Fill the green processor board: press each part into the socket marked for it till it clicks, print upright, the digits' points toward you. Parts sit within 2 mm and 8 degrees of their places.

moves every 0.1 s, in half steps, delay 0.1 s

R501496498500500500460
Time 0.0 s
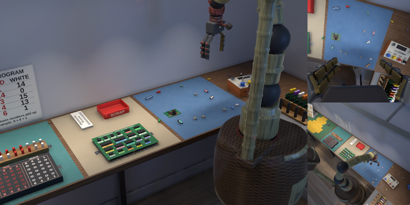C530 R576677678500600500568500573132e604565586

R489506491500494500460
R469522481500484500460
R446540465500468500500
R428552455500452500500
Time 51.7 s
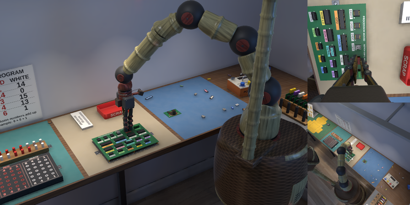C530 R466743614500600500448500585009e536600589

R503502500
R503496500500500500500
R503492500
R503490500
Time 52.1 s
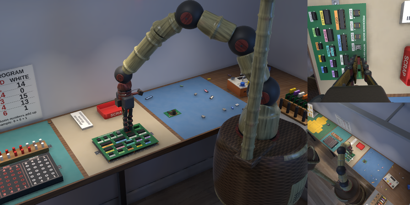C530 R466743614501600500448501585009e536600589

hold
hold
R502492501
R502494501500500500510
R502496501500500500509
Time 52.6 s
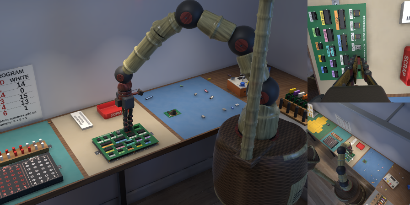C530 R466743614500600500448500585009e537599589

hold
hold
hold
hold
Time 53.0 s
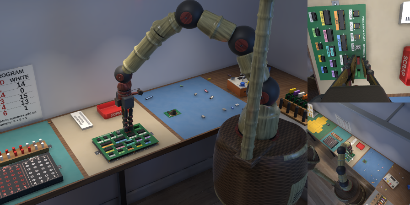C530 R466742614500600500448500585019e537599589

R506492499
R512466502
R525440507500498500513
R562434522500496500500
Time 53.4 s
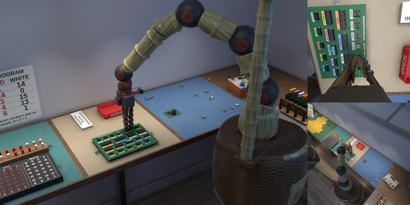C530 R467739614500600500448500585018e538598589

R604450537500492500500
R629474547500490500500
R632488549500488500500
R632498549500488500500
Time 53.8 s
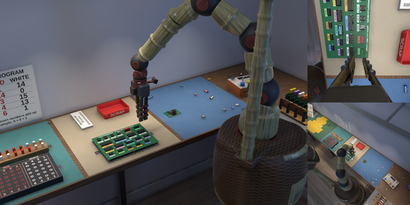C530 R487731621499600500443500582030e552587590

R631498548501486498500
R631498548501486498500
R633498548501486498500
R635498549501486498500
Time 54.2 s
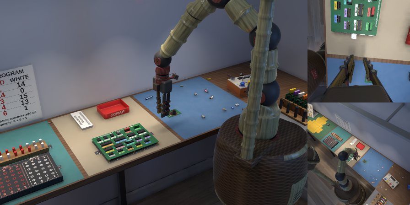C530 R512731630499600500435499576031e567581592

R635498549500486497500
R632498549501488498500
R632498549501488498500
R627504546502490497500
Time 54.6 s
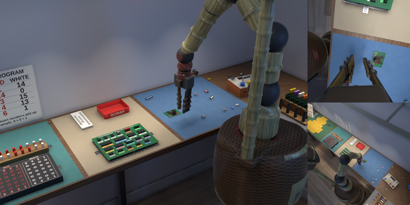C530 R539731640498600500429499570031e580577594

R617510542502490497500
R595524535
R573532527500496497500
R543538517
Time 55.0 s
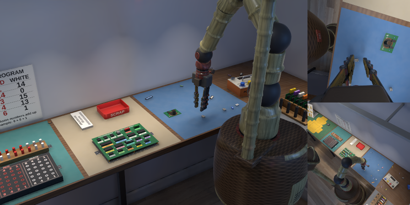C530 R560734647499600500425499566031e590577597

R521536506
R506526502
R503514500
R501504498503500500500
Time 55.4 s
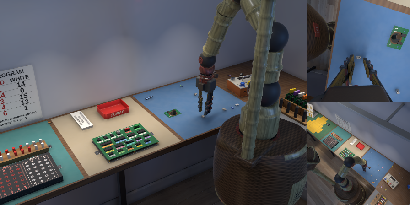C530 R564741649500600499425500566031e589580604

R501500498
hold
hold
hold
hold
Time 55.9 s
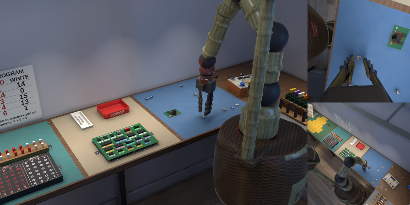C530 R564741649500600500425500566031e588581604

R500498497
hold
hold
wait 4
R501510498500498500500
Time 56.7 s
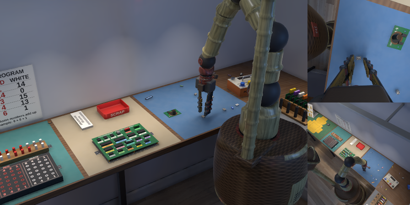C530 R564741649500600500425500566031e588581604

R501520498500496500500
R502524497500496500500
R501518498
R502514497
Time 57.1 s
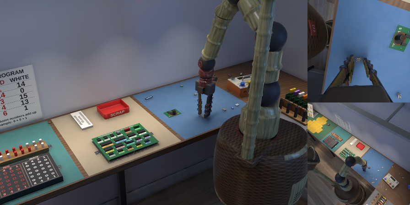C530 R564745649500600500423500564031e587583606

R501508498
hold
hold
R501496498500500500469
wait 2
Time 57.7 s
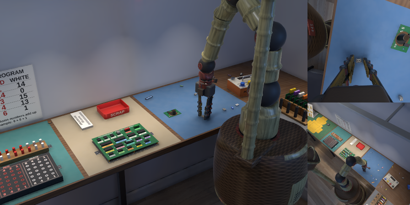C530 R564747648500600500423500564031e586584608

R501498498
hold
hold
hold
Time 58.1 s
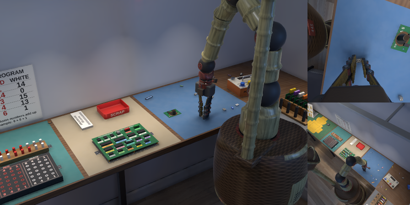C530 R564747648500600500423500564019e586584608

hold
hold
hold
hold
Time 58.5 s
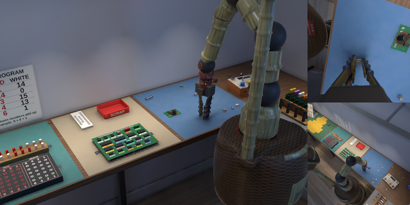C530 R564747648500600500423500564018e586584608

hold
R500468497
R491440495
R460420483500504500500
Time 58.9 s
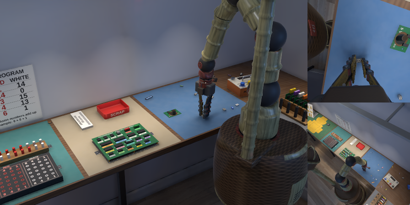C530 R563744648500600500423500564018e586583607

R425424468500506500500
R394442456500508500500
R381464451499508502500
R376486447496510502500
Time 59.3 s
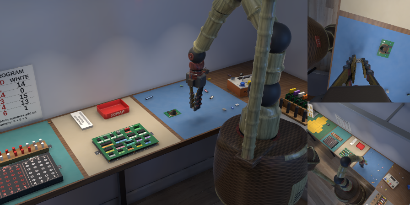C530 R548731642501600501426500567018e586576595

R375494449498510503500
R376498450499512502500
R378496448499512502500
R376496447498512503500
